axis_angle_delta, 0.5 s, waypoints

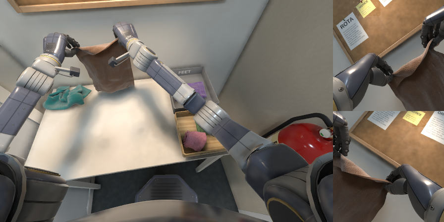R 690 211 1169, 67 42 -61, 52 32 79, 0, tips 16 43 125, 21 57 126, 4 52 127, -13 47 121, -27 49 110. L 626 379 1171, 80 -1 -61, -61 0 -80, 1, tips 14 -36 125, 22 -53 126, 4 -52 127, -13 -47 122, -27 -48 109. Base. Head 0 58. Camera 103 2 1508, 53 0 -85, 0 -100 0

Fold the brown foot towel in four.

right position: -4.0 -1.0 -3.0; rotation: -0.52 0.85 0.03 4.6; thumb: 0.0 1.9 -0.8; index: -0.1 -1.1 -0.5; middle: 0.1 -0.8 -0.4; ring: 0.0 0.0 0.0
left position: -4.0 -2.0 -3.0; rotation: -0.02 0.99 0.17 4.7; gripper: 0.0; thumb: 0.3 -2.1 -0.8; index: -0.2 1.1 -0.5; middle: 0.1 0.9 -0.5; ring: 0.0 -0.1 0.0
base: 0.0 0.0 0.0
head: 0.2 -0.1
